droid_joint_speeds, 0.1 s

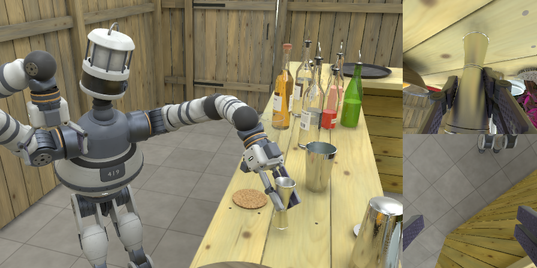R joints 170 38 68 85 -45 -112 46, 345 -220 177, 0 0 -100, 0 100 0, 120. L joints 135 22 70 49 -85 -54 36, 713 207 99, 75 -5 -66, -5 99 -14, 35. Torso joints 398. Camera 1234 -363 594, -77 50 -40, 54 84 0

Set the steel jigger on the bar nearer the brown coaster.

[0.00, 0.00, 0.00, 0.00, 0.00, 0.00, 0.00, 0.00, 0.35, 0.19, -0.20, 1.06, -0.24, 0.06, 0.80, 0.73, 0.000]
